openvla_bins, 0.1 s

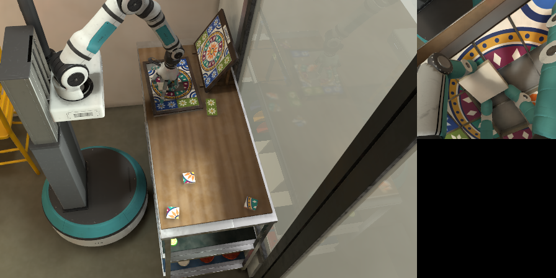R -226 -269 1945, -30 54 79, 92 -6 39, 55, tips 0 -35 146, 107 -35 134, 22 29 147, -20 29 146, -108 -35 133. Base. Camera 1539, 9 -55 -83

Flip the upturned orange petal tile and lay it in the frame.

129 126 125 128 128 128 63 128 128 128 128 128 128 128 128 128 128 128 128 130 129 129 128 128 128
